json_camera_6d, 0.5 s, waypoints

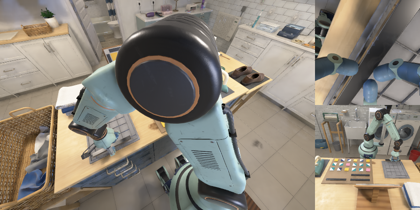R -235 208 548, 0 61 80, -47 -70 53, 18, tips 0 -21 133, 11 10 130, -11 10 130. Base. Camera 601, 0 -61 -79
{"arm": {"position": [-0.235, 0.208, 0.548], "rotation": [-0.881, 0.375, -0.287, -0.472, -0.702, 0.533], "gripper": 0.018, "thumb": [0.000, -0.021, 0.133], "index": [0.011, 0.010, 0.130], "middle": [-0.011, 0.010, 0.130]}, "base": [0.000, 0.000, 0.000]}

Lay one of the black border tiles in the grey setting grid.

{"arm": {"position": [-0.232, 0.219, 0.571], "rotation": [-0.881, 0.375, -0.288, -0.472, -0.702, 0.534], "gripper": 0.004, "thumb": [0.000, -0.013, 0.129], "index": [0.009, 0.005, 0.127], "middle": [-0.009, 0.005, 0.127]}, "base": [-0.001, 0.000, 0.000]}
